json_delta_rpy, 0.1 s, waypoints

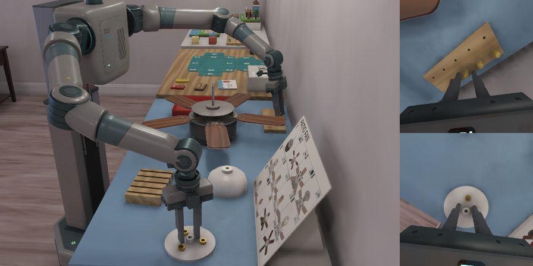R 652 -556 25, 0 0 -100, 73 69 0, 36. L 748 369 43, 20 -6 -98, 26 97 0, 34. Base. Camera 994 -1384 771, -31 85 -43, 94 34 -1

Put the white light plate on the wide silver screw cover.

{"right": {"position": {"x": 0.3, "y": 0.1, "z": 0.3}, "grip": 0.00}, "left": {"rotation": {"roll": 0.2, "pitch": 0.9, "yaw": 0.1}, "grip": 0.00}, "base": {"forward": -0.3, "left": -0.2, "turn_left": 0.0}}
